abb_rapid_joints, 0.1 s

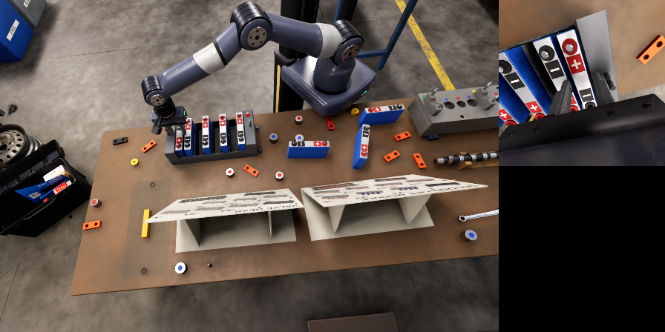R joints 105 68 35 0 76 -74, -105 -626 962, -1 0 -100, -51 -86 0, 35. Torso joints 578. Base. Camera 527 -678 1756, -39 21 -90, 58 81 -7
MoveAbsJ [104.6,68.3,35.4,-0.4,76.2,-74.1], vmax, fine, tool0;
g_MoveTo 35.3;
Set_torso [578.1];
Set_base [0.0,0.0,0.0];

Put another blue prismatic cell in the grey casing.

MoveAbsJ [104.6,68.0,35.3,-0.4,76.7,-74.1], vmax, fine, tool0;
Set_base [-0.1,0.1,0.0];
